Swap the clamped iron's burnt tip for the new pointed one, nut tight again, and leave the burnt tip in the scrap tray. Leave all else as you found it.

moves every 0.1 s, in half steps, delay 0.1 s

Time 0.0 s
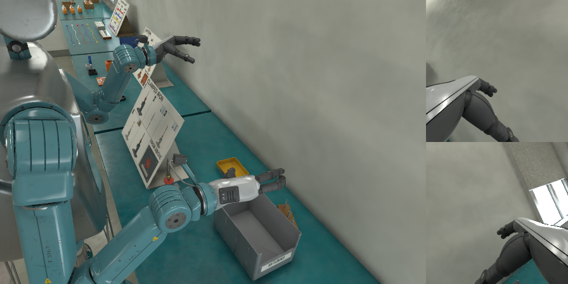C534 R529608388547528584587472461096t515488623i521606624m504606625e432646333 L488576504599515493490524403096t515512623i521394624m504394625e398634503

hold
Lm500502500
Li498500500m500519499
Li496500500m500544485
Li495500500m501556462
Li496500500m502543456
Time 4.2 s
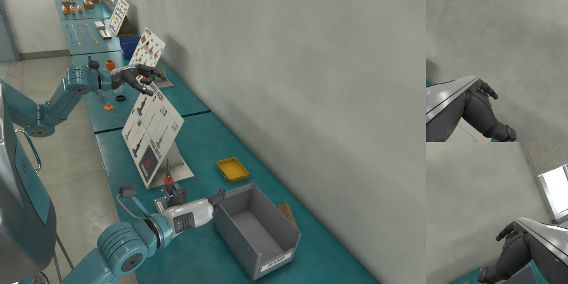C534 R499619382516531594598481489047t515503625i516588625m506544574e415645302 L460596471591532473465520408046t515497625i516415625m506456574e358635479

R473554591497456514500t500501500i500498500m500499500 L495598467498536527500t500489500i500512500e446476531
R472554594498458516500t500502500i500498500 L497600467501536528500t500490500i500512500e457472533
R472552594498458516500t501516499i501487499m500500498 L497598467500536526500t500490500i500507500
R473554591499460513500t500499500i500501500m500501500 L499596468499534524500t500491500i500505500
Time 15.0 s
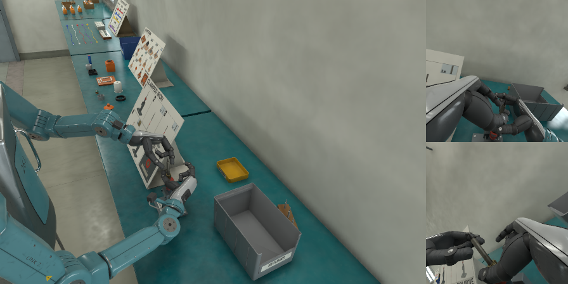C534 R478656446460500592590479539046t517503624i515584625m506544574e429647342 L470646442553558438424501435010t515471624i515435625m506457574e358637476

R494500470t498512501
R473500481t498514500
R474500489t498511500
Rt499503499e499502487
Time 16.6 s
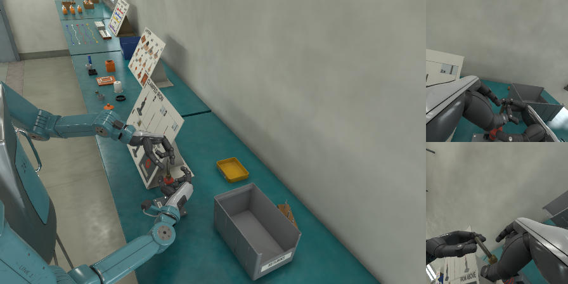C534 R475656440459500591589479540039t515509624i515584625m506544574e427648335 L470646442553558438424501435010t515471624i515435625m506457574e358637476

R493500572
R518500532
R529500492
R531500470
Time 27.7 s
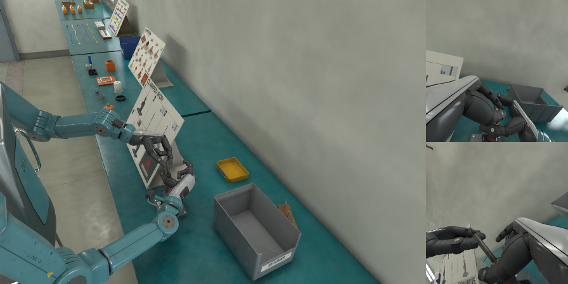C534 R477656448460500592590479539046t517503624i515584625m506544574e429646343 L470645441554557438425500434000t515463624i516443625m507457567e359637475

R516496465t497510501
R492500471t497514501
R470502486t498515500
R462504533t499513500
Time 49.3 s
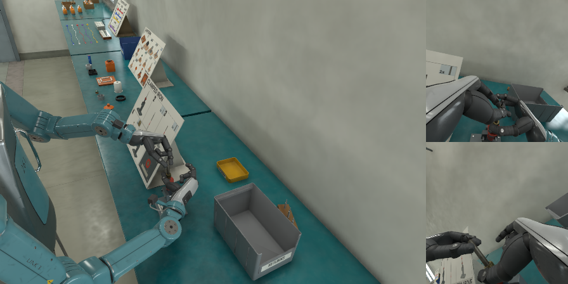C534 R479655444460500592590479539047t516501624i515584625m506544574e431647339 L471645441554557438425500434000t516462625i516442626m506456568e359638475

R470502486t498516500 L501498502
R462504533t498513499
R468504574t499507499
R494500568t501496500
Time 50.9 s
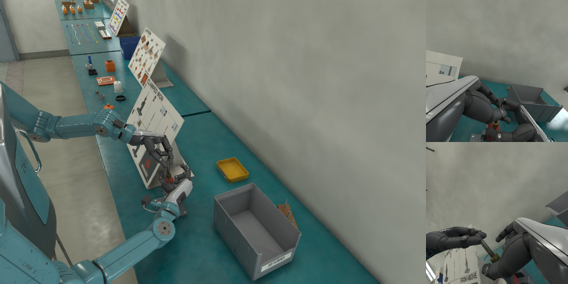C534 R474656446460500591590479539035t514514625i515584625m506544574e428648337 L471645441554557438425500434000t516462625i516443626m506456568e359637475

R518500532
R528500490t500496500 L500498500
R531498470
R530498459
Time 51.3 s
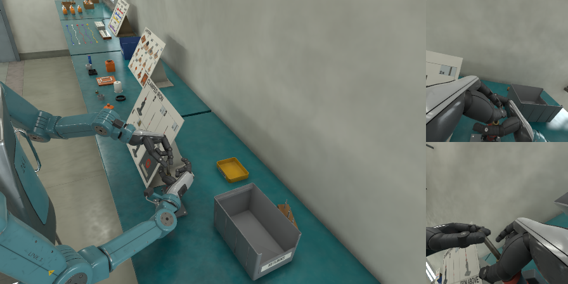C534 R475656451460499592590479539044t516505624i515584625m506544574e429646346 L471645441554557438425500434000t516462625i516443626m506456568e359638475

R530496457t498507500e521500463
R524496459t498509500
R516498465t498510500
R495500472t498513500
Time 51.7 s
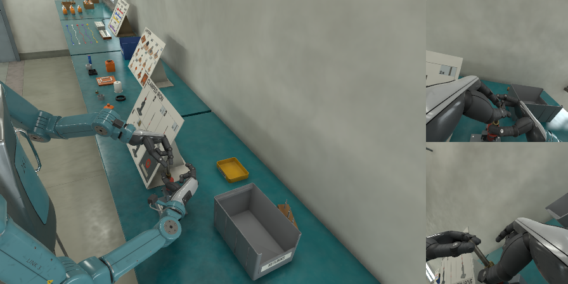C534 R479655443460500592590479539047t516502624i515584625m506544574e431647339 L471645441554557438425500434000t516462625i516443626m506456568e359638475

R474502480t498514500
R476502489t499512500 L501498502
Rt500505500 L498496501
R497500499t501497500
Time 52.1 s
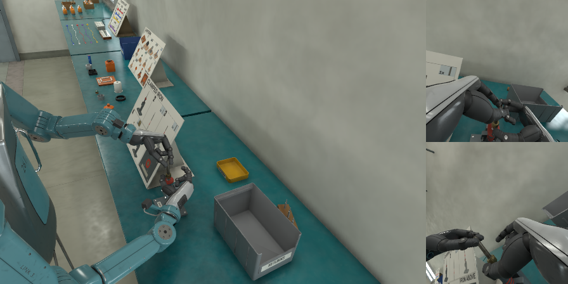C534 R475656440460500592590479539033t514515624i515584625m506544574e428648334 L471645441554557438425500434000t516462625i516443626m506456568e359637475

Rt501494500
hold
hold
hold
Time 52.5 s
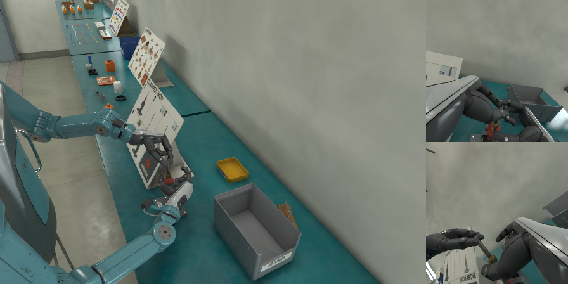C534 R475656440460500591589479540038t515510624i515584625m506544574e428648334 L471644441554557438425500434000t516462625i516443626m506456568e359637475

Rt500499500
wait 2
R488500544
R478502583
R494500574
R520500533
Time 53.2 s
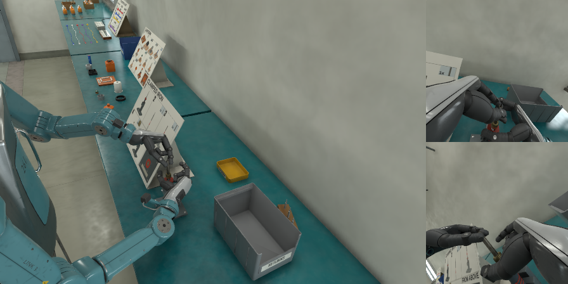C534 R473656448459499591589479540039t515509624i515584625m506544574e427647342 L471644441554557438425500434000t516461625i516443626m506456568e359637475

R531500491
R531498470
R533498460t499506501e522500465
R530496459t498508501 L501500502
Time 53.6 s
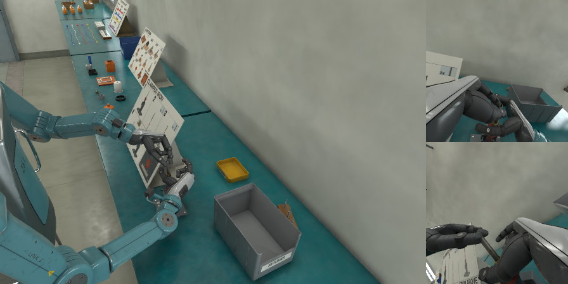C534 R476656450460500592590479539045t516503624i515584625m506544574e429646344 L471644441554557438425500434000t516461625i516442626m506456568e359637475

R526496459t498510501
R516498465t497513501
R495500472t498515500
R472502479t498516500
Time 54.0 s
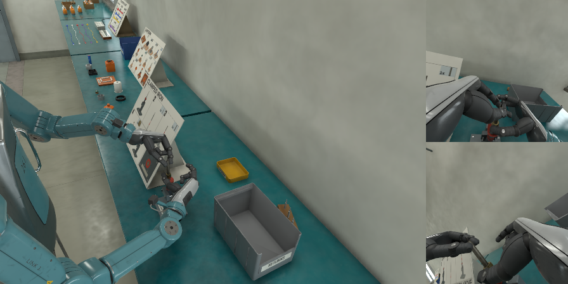C534 R479655443460500592590479539047t516501624i515584625m506544574e431647338 L471644441554557438425500434000t516461625i516442626m506456568e359637475

R474502489t498514499
R488500496t499507500 L499498503
Rt501496500
R499500498t501493500
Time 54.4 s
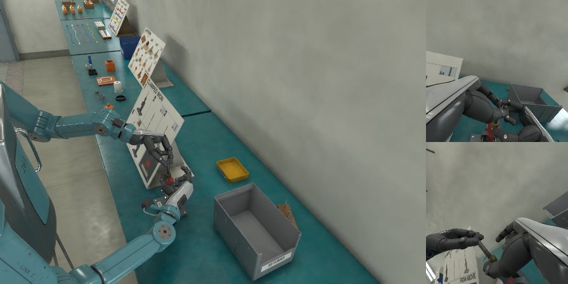C534 R475655440460500592590479539031t514517624i515584625m506544574e428648334 L471644441554557438425500434000t516461625i516443626m506456568e359637475

Rt501493500
hold
hold
Rt500499500
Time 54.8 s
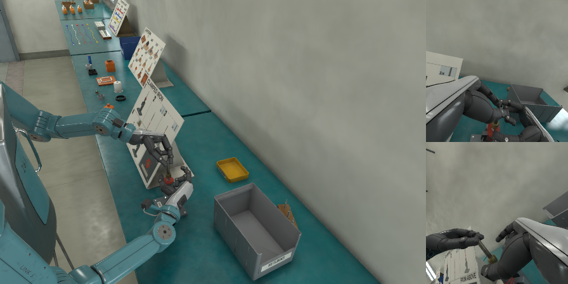C534 R475655440460500591589479540039t515510624i515584625m506544574e428648334 L471644441554557438425500434000t516461625i516443626m506456568e359637475

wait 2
R488502544 L500498500
R478502583
R494500574
R520502533
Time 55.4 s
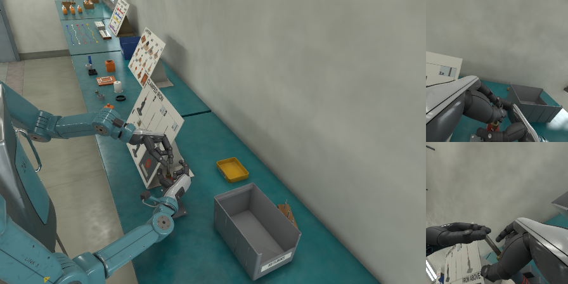C534 R472656451459499591589479540039t515510624i515584625m506544574e427647342 L471644441554557438425500434000t516461625i516443626m506456568e359637475

R529500492
R531498470
R533500460t499505501e522500465
R530498457t499508501 Lt500495499i501507498m500500499
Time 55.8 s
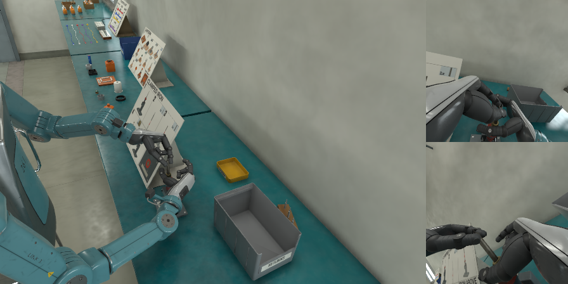C534 R477656449460499592590479539046t516503624i515584625m506544574e429646344 L471644441554557438425500434000t516461625i516442626m506456568e359637475

R526498459t498510501
R516498465t498512501
R493498473t498514500
R471500482t498516500
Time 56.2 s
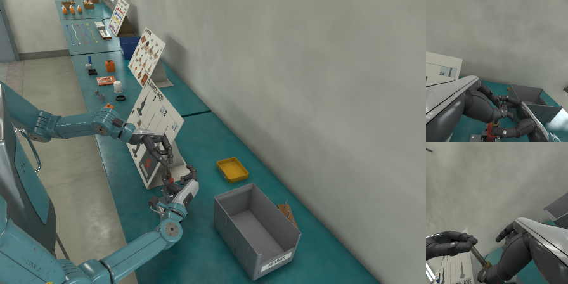C534 R479655442460500591590479539046t516502624i515584625m506544574e431647338 L471644441554557438425500434000t516462625i517443626m506456567e359637475

R473500492t498514499
Rt499505500 L498498501i500505498m500500501
R497500499t501496500
Rt501493500
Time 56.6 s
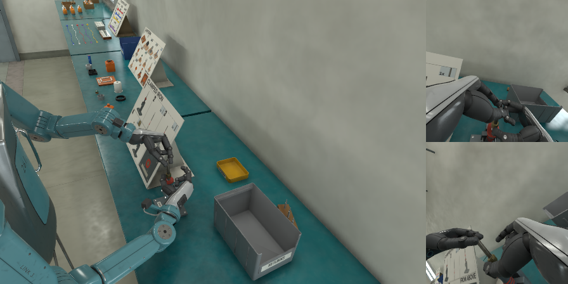C534 R475655440460500591590479539032t514517624i515584625m506544574e428648334 L471644441554557438425500434000t516462625i516443626m506456567e359637475

Rt501493500
hold
hold
hold
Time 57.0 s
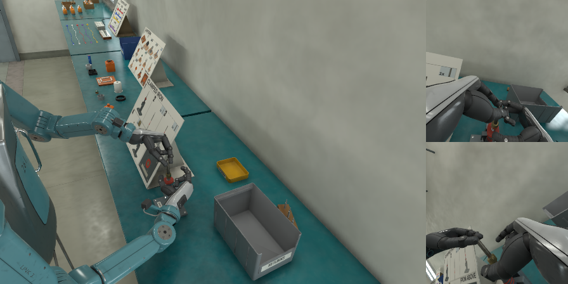C534 R475656440460500591589479539039t515510624i515584625m506544574e428648334 L471644441554557438425500434000t516462625i516443626m506456568e359637475

hold
L499498503
L497498503
hold
L499496503
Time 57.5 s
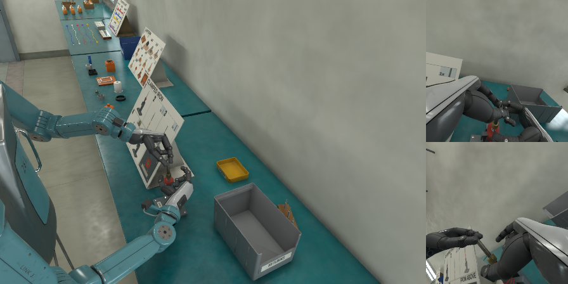C534 R475656440460500591589479540039t515509624i515584625m506544574e428648334 L471643441554557438425500434000t516462625i516443626m506456568e359637475

L498494501
L500492500
L500492500t499494498
L500490500
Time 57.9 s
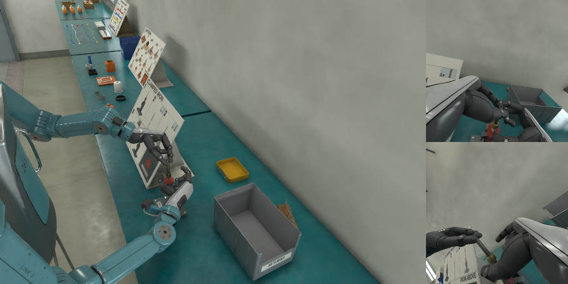C534 R475656440460500591589479540039t515509624i515584625m506544574e428648334 L471643441554557438425500434000t516462625i516443626m506456568e359637475

hold
hold
hold
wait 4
L498498501
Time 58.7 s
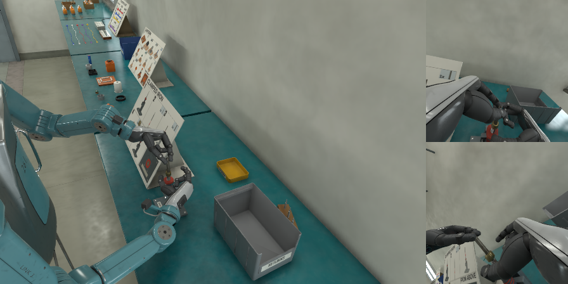C534 R475656440460500591589479540039t515509624i515584625m506544574e428648334 L471641441554557438425500434000t515462625i516443625m506456568e360637475

L500496500
L500492500
L500488500
L500484500
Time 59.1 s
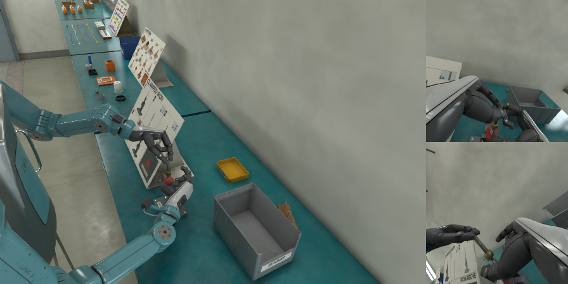C534 R475656440460500591589479540039t515509624i515584625m506544574e428648334 L471640441554557438425500434000t515461625i516443625m506456568e360637475

L500480500
L499478503
L499480503
L499482503e507490512
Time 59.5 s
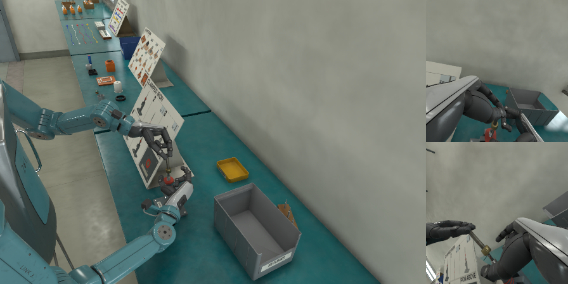C534 R475656440460500591589479540039t515509624i515584625m506544574e428648334 L471636440554557438425500434000t515461625i516445625m506456568e361636476

L499484503
L500488500i500501500
L501492497t500497499
hold
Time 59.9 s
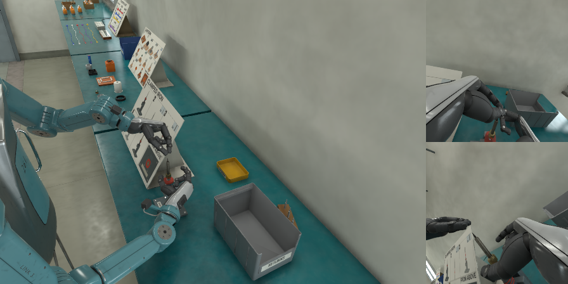C534 R475656440459500591589479540039t515509624i515584625m506544574e428648334 L471633441554557438425500434000t515458624i516446625m506456568e363635478

L500498500
Lt501497499m500500499
L500500500
Lt500499499i500501499m500500501
Lt500505500i499496500m500500502
Lt500510501i499492501m500499504
Lt500511501i499491501
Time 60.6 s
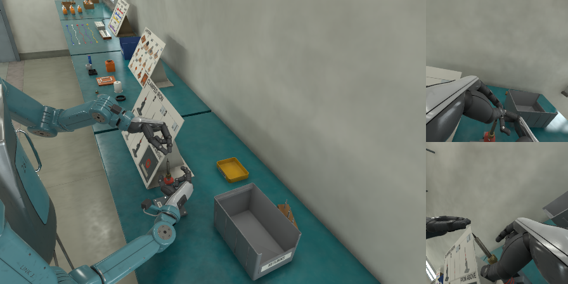C534 R475656440460500591589479540039t515509624i515584625m506544574e428648334 L471633441554557438425500434000t515459624i516446624m506456568e363635478

Lm500500502
Lm500500502
hold
hold
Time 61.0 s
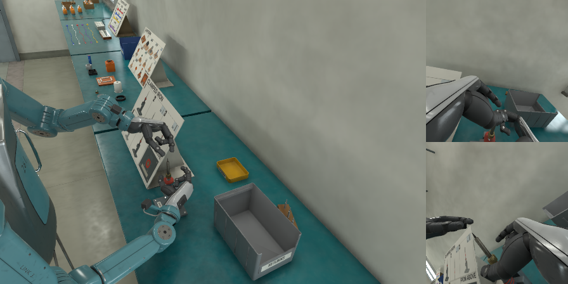C534 R475656440460500591589479540039t515509624i515584625m506544574e428648334 L471633441554557438425500434008t515469625i515437625m506455572e363635478

Lm500501501
hold
Lm500501501
Lm500501501
R514500507 L500508500
R532500515 L498520501
R530500524 L499528503
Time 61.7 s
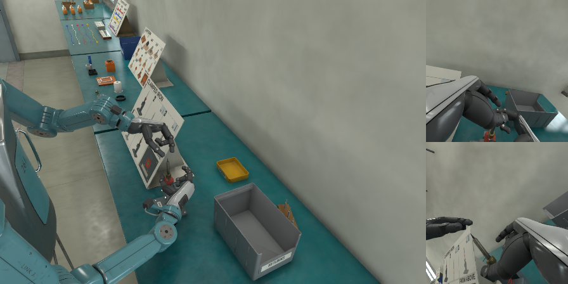C534 R477656441459499591589479540039t515509624i515584625m506544574e428648335 L471634441554557438425500434008t515470625i515437625m506457574e363635478

R511500532 L499530503
R500500530t499508500 L499528503
R496498521t498511500 L499530503
R486498502t498512500 L501530502
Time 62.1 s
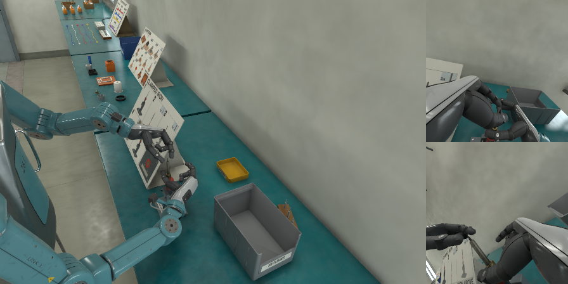C534 R478656446459500591589479540046t517502624i515584625m506544574e431646341 L470640441554557438425500434008t515470625i515437625m506457574e360636477

R473500481t498512501 L501528502
R478500468t499510501 L499528503
R494500466t500501500 L498528501
R507500475t500497500 L500520500
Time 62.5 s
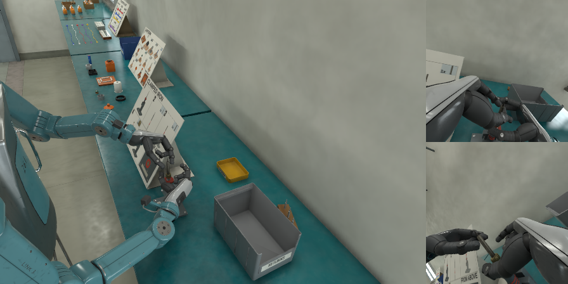C534 R474655442460500591590479539034t515515625i515584625m506544574e427648337 L470646441554557438425500434008t515470625i515437625m506457574e358637475

Rt501495500 L504508498
Rt500496500 L502502499
hold
hold
hold
